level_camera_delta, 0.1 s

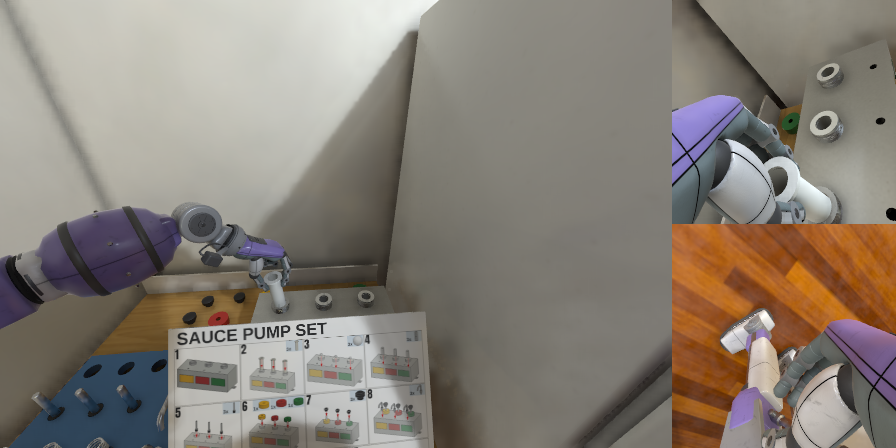R 188 863 -243, -28 51 82, -23 79 -57, 30, tips 15 25 124, 21 69 125, 4 69 126, -12 70 122. L -147 366 416, 4 100 4, -82 6 -57, 21, tips 15 -27 124, 24 -64 125, 6 -64 124, -10 -43 55. Base. Camera 1354, 0 45 89, 100 0 0

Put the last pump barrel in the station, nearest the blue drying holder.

R500500500500500500501t500500500i500500500r500500500 L502505501498500502485t502479493i498512496m500509496r500501501 B500500500
